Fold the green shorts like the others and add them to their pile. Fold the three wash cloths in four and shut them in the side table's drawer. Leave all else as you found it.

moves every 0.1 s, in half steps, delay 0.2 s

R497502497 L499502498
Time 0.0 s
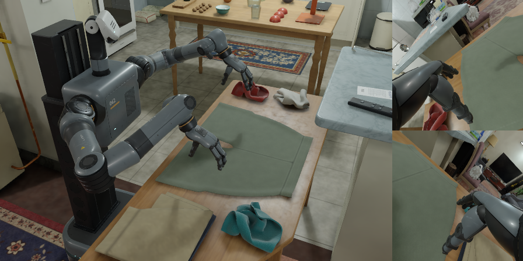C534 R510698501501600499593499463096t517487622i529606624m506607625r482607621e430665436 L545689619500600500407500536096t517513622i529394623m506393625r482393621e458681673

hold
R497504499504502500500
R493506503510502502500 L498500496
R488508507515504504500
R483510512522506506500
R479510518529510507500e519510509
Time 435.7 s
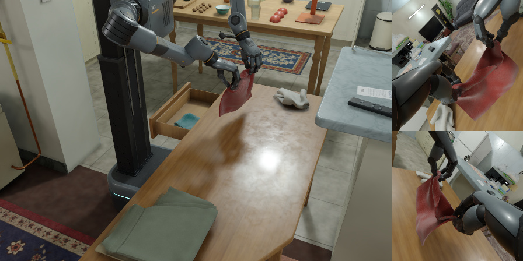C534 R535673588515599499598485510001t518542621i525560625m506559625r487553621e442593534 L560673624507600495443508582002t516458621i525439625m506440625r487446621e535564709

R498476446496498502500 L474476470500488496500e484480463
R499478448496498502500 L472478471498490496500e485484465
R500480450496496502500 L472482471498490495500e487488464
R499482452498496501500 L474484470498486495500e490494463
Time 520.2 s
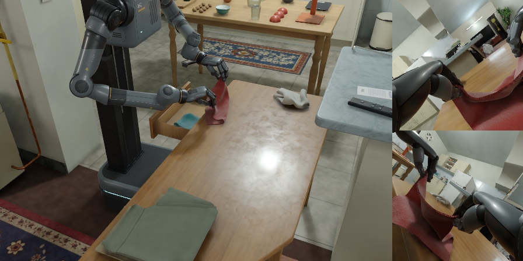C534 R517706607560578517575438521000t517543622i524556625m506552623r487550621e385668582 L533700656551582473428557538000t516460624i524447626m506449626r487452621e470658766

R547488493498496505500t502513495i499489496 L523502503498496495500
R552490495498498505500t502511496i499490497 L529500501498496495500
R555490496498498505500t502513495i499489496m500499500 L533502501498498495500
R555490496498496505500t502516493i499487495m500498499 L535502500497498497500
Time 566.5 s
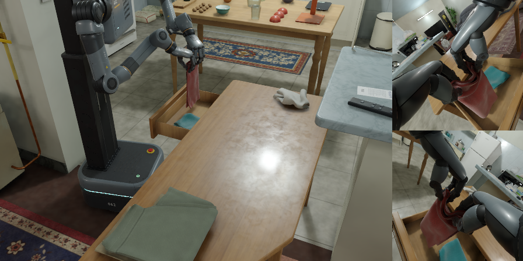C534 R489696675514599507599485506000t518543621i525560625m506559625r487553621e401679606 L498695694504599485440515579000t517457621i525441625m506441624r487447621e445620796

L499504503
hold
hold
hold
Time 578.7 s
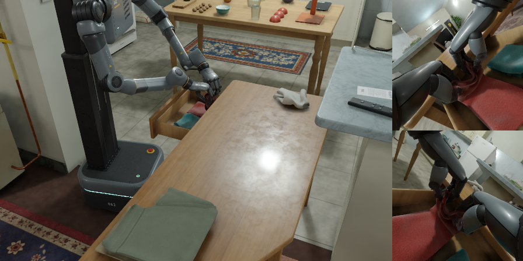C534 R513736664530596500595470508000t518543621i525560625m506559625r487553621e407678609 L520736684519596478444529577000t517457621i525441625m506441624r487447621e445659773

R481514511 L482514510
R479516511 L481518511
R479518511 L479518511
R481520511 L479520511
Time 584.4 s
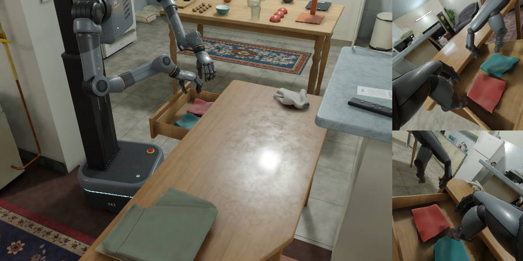C534 R494717660518598509597481514044t517517624i526577624m506577625r485577621e395675594 L511717698505598483444517581043t517483624i526423625m506423624r485423621e452631789

R499458472500490491500 L537458534494508496500
R501460471500490491500 L541460539496508495500
R502462469500490491500 L544460542496506495500
R501462467500490491500 L549460546496506495500
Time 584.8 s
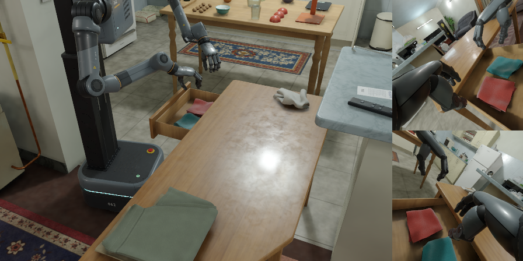C534 R494708654524596512594474522044t517517624i526577624m506577625r485577621e393671585 L518707704507597478449522583043t517483624i526423625m506423624r485423621e455619791

R499464463500490491500e488460448 L552460549496506495500
R499466463500488491500 L556462554496506495500
R501468462500488491500 L560464557496508495500
R502468460500490491500 L563466560496508495500
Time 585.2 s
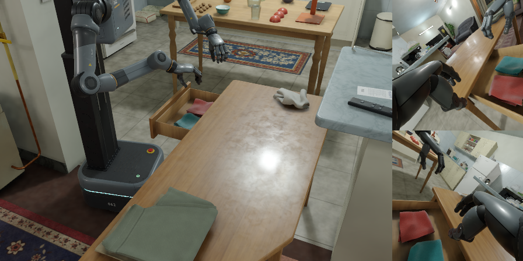C534 R494699646530594514590467529044t517517624i526577624m506577625r485577621e391664576 L529698713510596475454527585043t517483624i526423625m506423624r485423621e460605789

R502472460500490491500 L566468561496506495500
R501474462499490492500 L564470562496506495500
R500478465499492492500 L559476555496506495500
R501484471499494494500 L549482546497504497500
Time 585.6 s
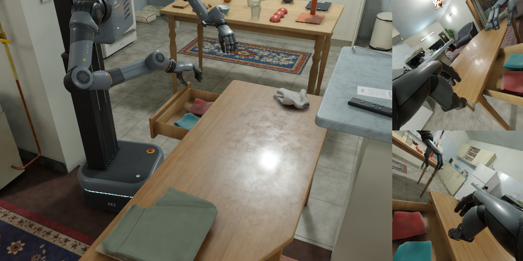C534 R495692638535592517585461536044t517517624i526577624m506577625r485577621e388655566 L543690726513595471460531586043t517483624i526423625m506423624r485423621e463600786

R502488480500494496500 L538488536497502499500
R501494488 L521494519
L508500508
hold
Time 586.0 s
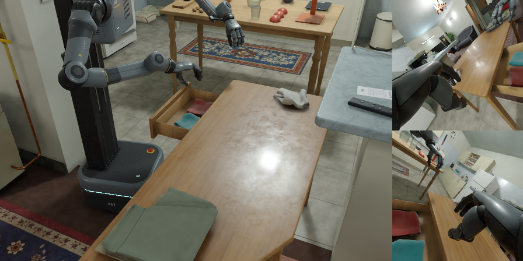C534 R495689632538591518581458541044t517517624i526577624m506577625r485577621e386647561 L552686735513594468463534586043t517483624i526423625m506423624r485423621e468602782

hold
B501500499
B507500496
B520500491
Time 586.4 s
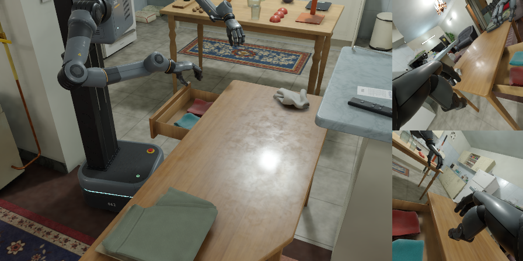C534 R495689632538591518581458540044t517517624i526577624m506577625r485577621e386647561 L552686735513594469463534586043t517483624i526423625m506423624r485423621e468602782

L504504498500502500500 B534500487
B546500487
R509506500 B555500483
B560500479
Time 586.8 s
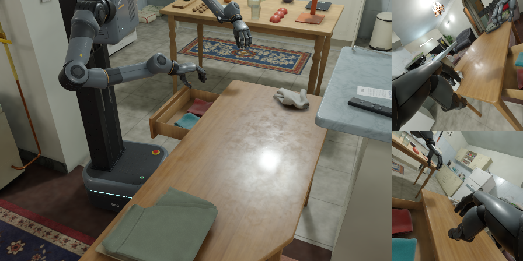C534 R502688624539591516583458536044t517517624i526577624m506577625r485577621e388647559 L564685724512594468468535588043t517483624i526423625m506423624r485423621e479602777

L502502499 B560500477
B558500476
B553500477
B543500481
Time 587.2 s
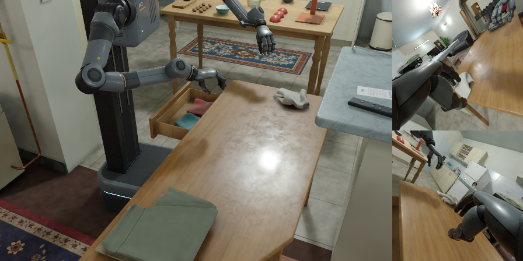C534 R525689607540591513586458530044t517517624i526577624m506577625r485577621e408647551 L595686702509594467475534591043t517483624i526423625m506423624r485423621e518602760

L498500505 B531501487
B517501493
hold
hold
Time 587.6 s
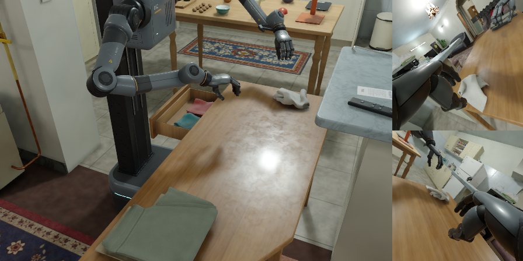C534 R536689598540591512587458526044t517517624i526577624m506577625r485577621e416647547 L611686689507594467478534592043t517483624i526423625m506423624r485423621e535602751

hold
hold
hold
hold
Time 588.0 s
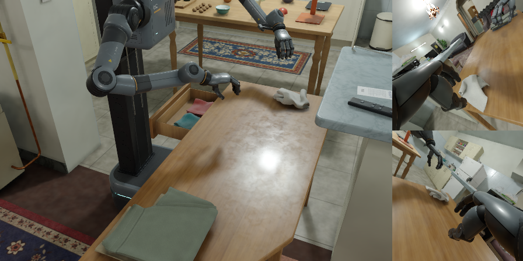C534 R535688598541591512587458526044t517517624i526577624m506577625r485577621e416647547 L609686690508594467479534591043t517483624i526423625m506423624r485423621e534602751

hold
hold
hold
hold
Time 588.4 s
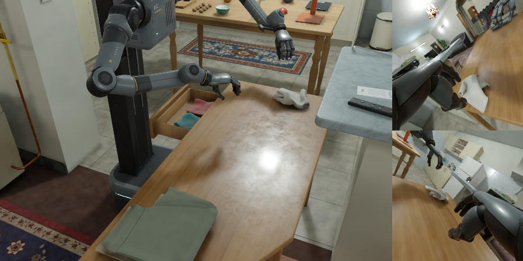C534 R535689598540591512587458526044t517517624i526577624m506577625r485577621e416647547 L610686689508594467479534592043t517483624i526423625m506423624r485423621e535602751

R501506502 L501506502 B500500500
R501516502e497512499 L501518502e500514500
R501532502e497530499 L501534502e500530500
R501546502e496542500 L501548502e500542500
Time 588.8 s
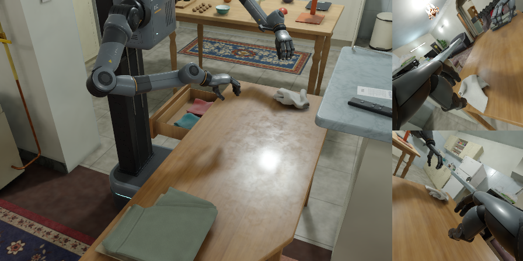C534 R535690598540591512587458526044t517517624i526577624m506577625r485577621e416647547 L610686689508594467479534592043t517483624i526423625m506423624r485423621e535602751

R501554502e495546504 L503554501e502548499
R501550502e496542502 L501550502e502544499
R501542502e497538499 L501542502e500538500
R501538502e497538499 L501540502e498538501
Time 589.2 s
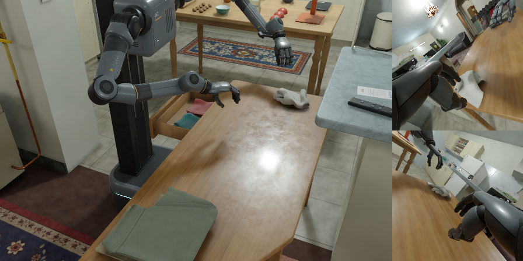C534 R535700598540591512587458526044t517517624i526577624m506577625r485577621e415656548 L610697689508594467479534592043t517483624i526423625m506423624r485423621e535611750

R501540502e497538499 L501540502e498538501
R501538502e497538499 L501540502e498536501
R501530502e498532495 L501532502e497532503
R499516503e498518495 L501518502
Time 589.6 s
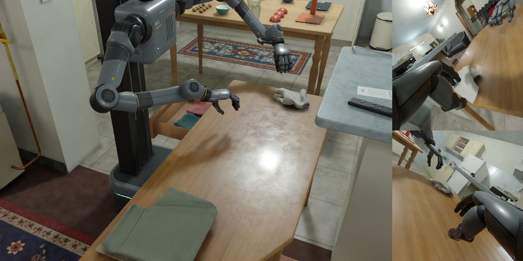C534 R535709598540591512587458526044t517517624i526577624m506577625r485577621e415667548 L610706689508594467479534592043t517483624i526423625m506423624r485423621e535622750

hold
R501500502
hold
hold
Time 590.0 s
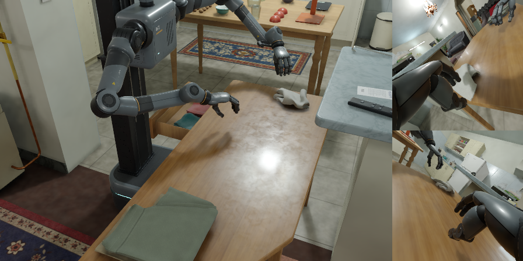C534 R535711598541591512587458526044t517517624i526577624m506577625r485577621e415670547 L610708689508594467479534592043t517483624i526423625m506423624r485423621e535625751

L502510499t500501500
L503516497498502501500
L505524496497504499500
L508530492496504500500
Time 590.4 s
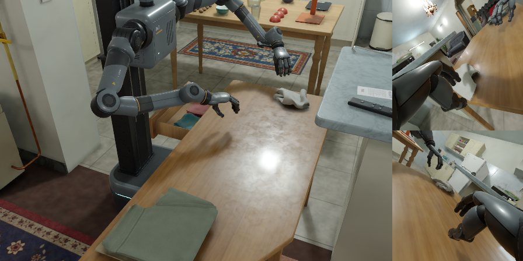C534 R535711598540591512587458526044t517517624i526577624m506577625r485577621e416670547 L610709689508594466479534592044t517483624i526423625m506423624r485423621e535625751

L509534492496504500500
L509536490496504500500
L509538490496504500500
L509538490497504497500
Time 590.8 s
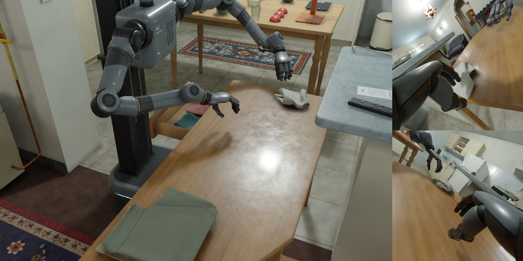C534 R535711598540591512587458526044t517517624i526577624m506577625r485577621e416670547 L611716687506593463482537591044t517484624i526423625m506423624r485423621e538632746

L509536490497504497500
L508532492496504500500
L506526493
L505520496497502499500
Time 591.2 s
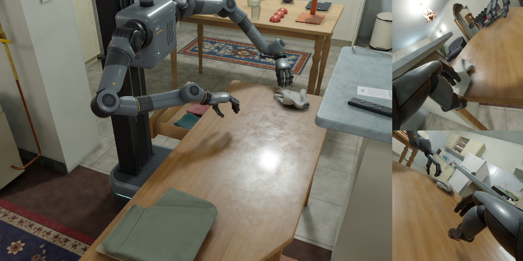C534 R535711598540591512587458526044t517517624i526577624m506577625r485577621e416670547 L613723684506592461485540591044t517484624i526423625m506423624r485423621e540639742

L504512498
hold
hold
hold
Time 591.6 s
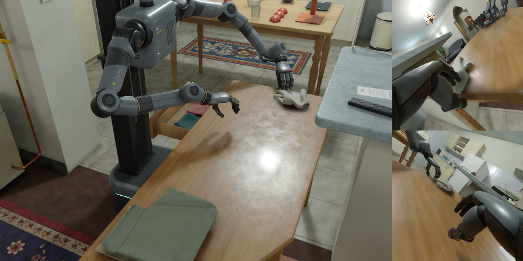C534 R535711598540591512587458526044t517517624i526577624m506577625r485577621e416670547 L614726683506591459487541590044t517484624i526423625m506423624r485423621e541644738

hold
hold
L503502503
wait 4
L500504500
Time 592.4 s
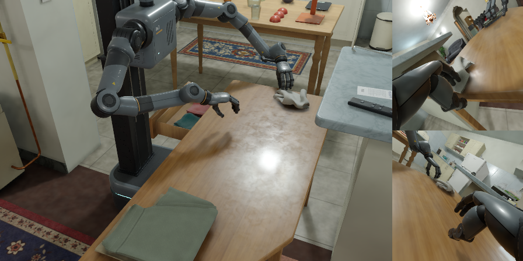C534 R535711598540591512587458526044t517517624i526577624m506577625r485577621e416670547 L614726683506591459487541590044t517484624i526423625m506423624r485423621e541644738

L498506501503502501500
L498508501
L501508502500500500500
L501508502
L503506501
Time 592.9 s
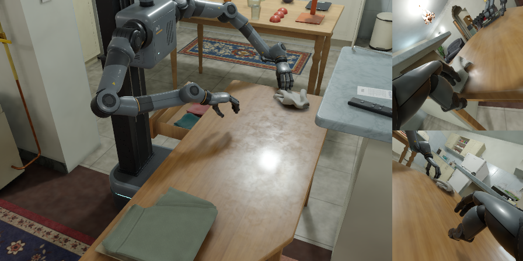C534 R535711598540591512587458526044t517517624i526577624m506577625r485577621e416670547 L613727683505592460487540591044t517484624i526423625m506423624r485423621e541644737

L503506501
L501508502
L500508500
L501502502
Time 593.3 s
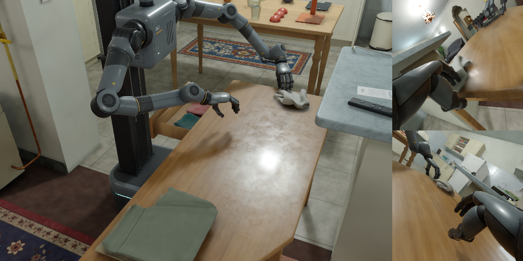C534 R535711598540591512587458526044t517517624i526577624m506577625r485577621e416670547 L614728683506591460487541590044t517484624i526423625m506423624r485423621e541645737

hold
hold
hold
hold
Lm500500501
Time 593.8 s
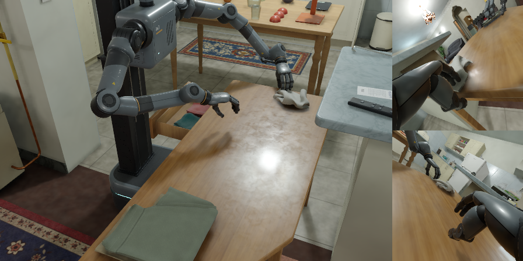C534 R535711598540591512587458526044t517517624i526577624m506577625r485577621e416670547 L613728683506591460487541590044t517484624i526423625m506422624r485423621e541645737

Li500499500
L502504499
L501506497t500499500i500500501m500501500r500502500
L500508500496500500500t500494499i500503500m500502499r501506500
L500506504493500499500t500497500i500503500m500504500r500503500
L500506509493500499500t500495499i500504499m500502499r500504500
L500506511493500499500t501488498i499509499m500505499r500503500
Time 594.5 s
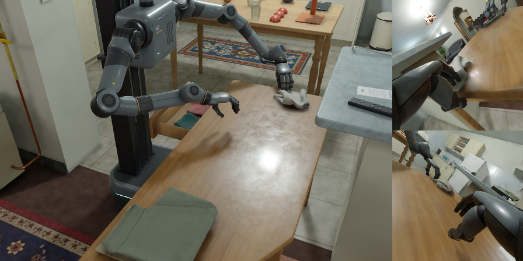C534 R535711598541591512587458526044t517517624i526577624m506577625r485577621e416670547 L614728683506590458487543589041t517481623i526423625m506423625r485426621e541646737

L500504511491500500500t500498500i500505500m500505500r500502500
L501504508491500500500t500494500i500504500m500503500r500502500
L501504508t501486497i499509498m500506499r500503500
L501504508496500500500t501482495i499511497m500507498r500504500
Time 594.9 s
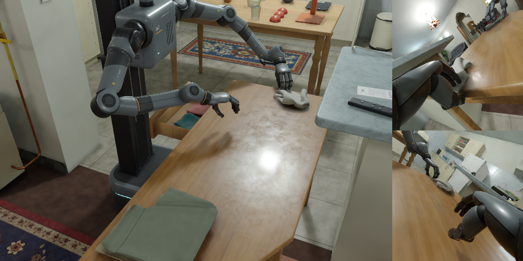C534 R535711598540591512587458526044t517517624i526577624m506577625r485577621e416670547 L613728684507588452488548587030t517474623i526428625m506427624r485429621e540649737

L500504509t500505501i500502500m500502500r500502500
L498504505496500500500i500501501m500503501r500503500
L500502504i500496501
L501502506497500499500m500504501r500504500
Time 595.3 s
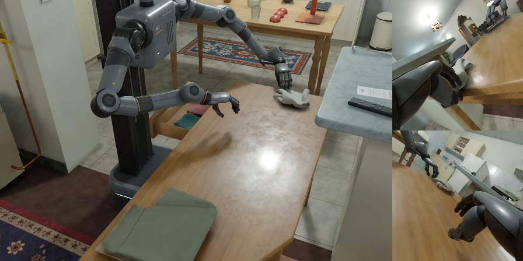C534 R535711598540591512587458526044t517517624i526577624m506577625r485577621e416670547 L613728685507586450488551585018t517467622i525434624m506431624r486432621e539651737

L501502506496500500500i500497500m500505500
L501502506496500500500t500493499i500504500m500502499r500503500
L501502506496500500500t501482496i499510498m500504498
L501502508494500501500t500495500i500504500m500506499r500505500
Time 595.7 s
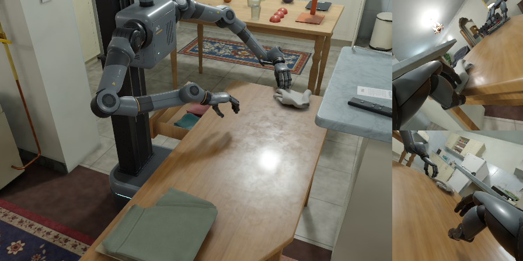C534 R535711598540591512587458526044t517517624i526577624m506577625r485577621e416670547 L613728686508584447488554583026t517475623i526431624m506434625r486436621e538652737

L501502508493500499500t500499501i500503500m500504500
L501502508493500499500t499503502i500501501m500504501r500505500
L501502508493500499500t499499501i500503501m500505500r500505500
L501502506493500499500t500497501i500503501m500505500r500505500
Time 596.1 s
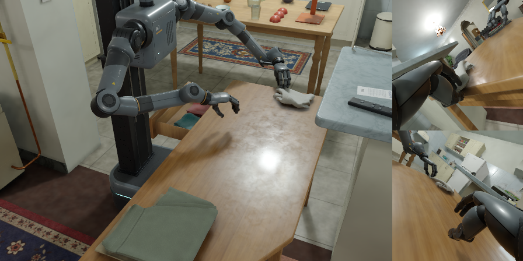C534 R535711598540591512587458526044t517517624i526577624m506577625r485577621e416670547 L613727687508582443489557581015t517468623i525436624m506437625r486441621e538654737

L502502504496500500500t500496500i500505500m500506499r500505500
Lt500495500i499506500m500506500r500505500
Lt500494500i499507500m500506500r500505500
Li499507500m500506500r500505500
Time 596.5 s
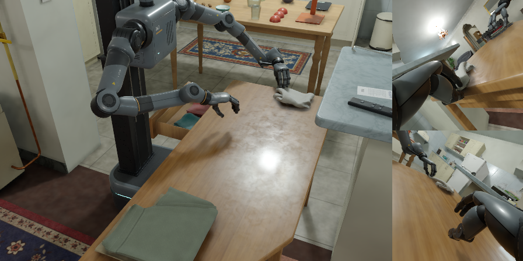C534 R535711598540591512587458526044t517517624i526577624m506577625r485577621e416670547 L613727688509580440489560579007t517465624i525440625m506442625r487446621e537656736

Lt500494500i499509499m500507499
Lt500493499i499506498m500503498
Lt500491499i500504498
Lt502485495i499512496m500507497r500501500
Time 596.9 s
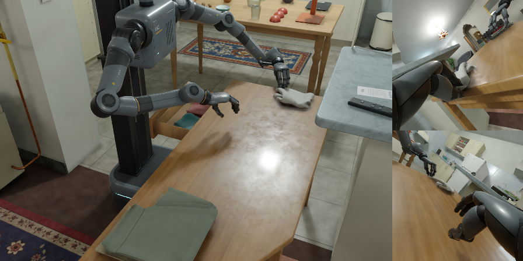C534 R535711598541591512587458526044t517517624i526577624m506577625r485577621e416670547 L613726688509579440489561579002t516463625i524444626m506445626r487452621e537656736

Lt504472489i498519493m500511496
Lt506461480i498526489m500515494
hold
hold
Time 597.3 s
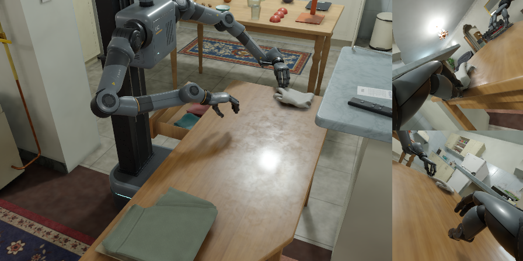C534 R535711598541591512587458526044t517517624i526577624m506577625r485577621e416670547 L613726688509579440489561579000t516462625i524446626m506447625r487452621e537656736

L502510504
L502508504
L502504504
L502500504
L500492500505498502500
L498484496508494503500
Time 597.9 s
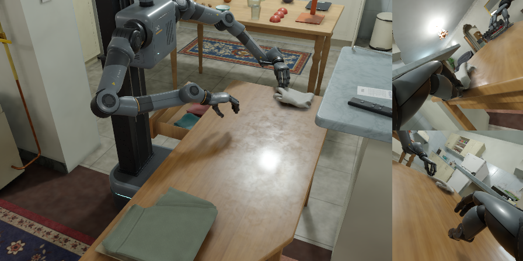C534 R535711598541591512587458526044t517517624i526577624m506577625r485577621e416670547 L613726688509579440489561579000t515461625i524446626m506448625r487453621e538655737

L495476493510492502500
L493472488512494501500
L492470486509494500500
L491472484507494501500
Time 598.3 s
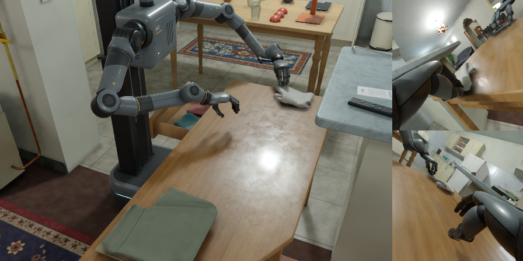C534 R535711598540591512587458526044t517517624i526577624m506577625r485577621e416670547 L612721686510584447484554582000t515461625i524447626m506448625r487453621e537644745

L491476489507496501500
L492482492505498502500
L496490495503498501500
L499498498
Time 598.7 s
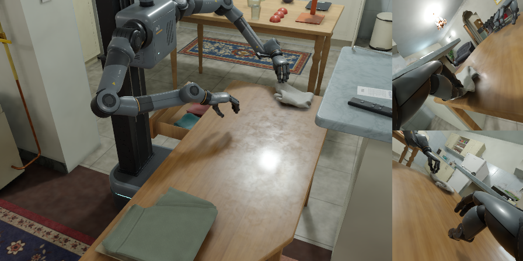C534 R535711598540591512587458526044t517517624i526577624m506577625r485577621e416670547 L610716684511587451481550584000t515461625i524447626m506448625r487453621e536638749

hold
hold
L498494496500498500500
L496484491500496500500
L495472483500494500500
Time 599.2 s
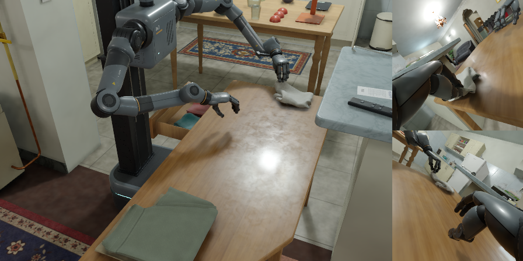C534 R535711598540591512587458526044t517517624i526577624m506577625r485577621e416670547 L610715683511587452480550585000t515461625i524447626m506448625r487453621e535636750

L492464477503490501500
L491460474503488501500
Re496498500 L487458471503488501500e486464517
L486458469502488499500e487464515
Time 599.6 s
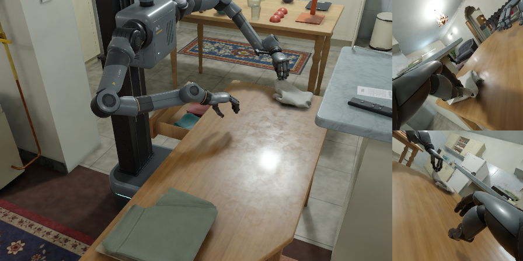C534 R535711598540591512587458526044t517517624i526577624m506577625r485577621e416670547 L608708679514588454474548584000t515461625i524447626m506448625r487453621e532630754

L486460469502488499500e487476515
L488462468501488502500
L488462468501488502500
L487464466502488499500
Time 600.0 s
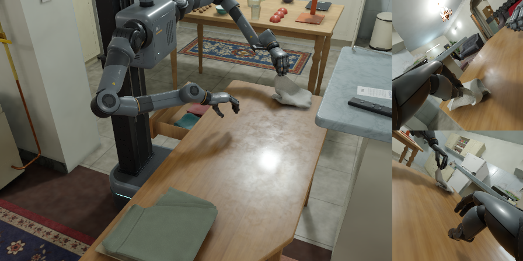C534 R535711598540591512587458526044t517517624i526577624m506577625r485577621e416670547 L606700672517588456468547582000t515461625i524447626m506448625r487453621e530625757

L485466465502488499500
L485468465501488502500
L486468463501486502500
L486470463503486501500
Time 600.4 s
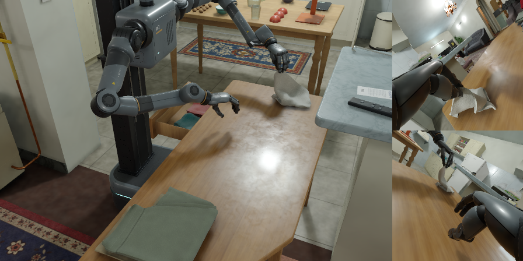C534 R535711598540591512587458526044t517517624i526577624m506577625r485577621e416670547 L603693665521589459460546579000t515461625i524447626m506448625r487453621e527624759

L486472467502484499500
L489470465500482500500
L488470464500482500500
L488470462500484500500
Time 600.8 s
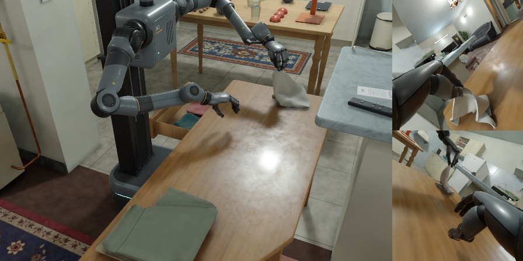C534 R535711598540591512587458526044t517517624i526577624m506577625r485577621e416670547 L599686656525590463450544574000t515461625i524447626m506448625r487453621e524637762

L487474460500484500500
L485474461500482500500
L485476461500482500500
L484478459500484500500
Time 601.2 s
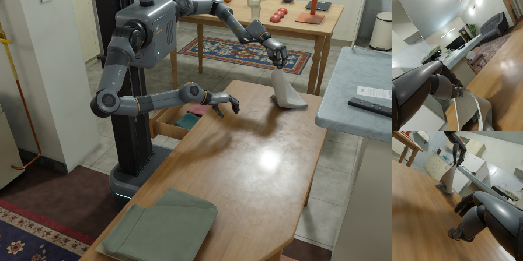C534 R535711598540591512587458526044t517517624i526577624m506577625r485577621e416669547 L597680648528590466442544569000t515461625i524447626m506448625r487453621e525643760

L485478456503484501500
L485482461503484501500
L485484465500486500500
L488488473500490500500
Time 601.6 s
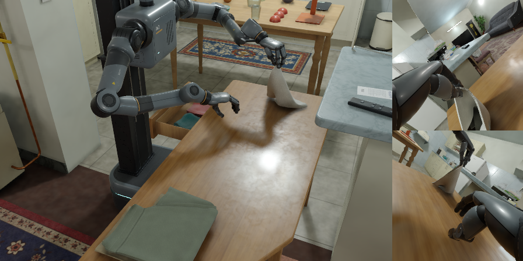C534 R535711598540591511587458526044t517517624i526577624m506577625r485577621e416670547 L594675640531590471433543560000t515461625i524447626m506448626r487453621e529650753

L492492482500492500500
L498496490
hold
hold
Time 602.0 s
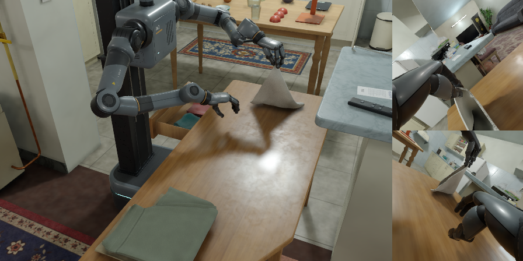C534 R535711598540591512587458526044t517517624i526577624m506577625r485577621e416670547 L592672633534590474428543555000t514461625i524447626m506448626r487453621e533654746

hold
hold
R501496502 L499498503
R501486502e497482497 L499486503e503484497
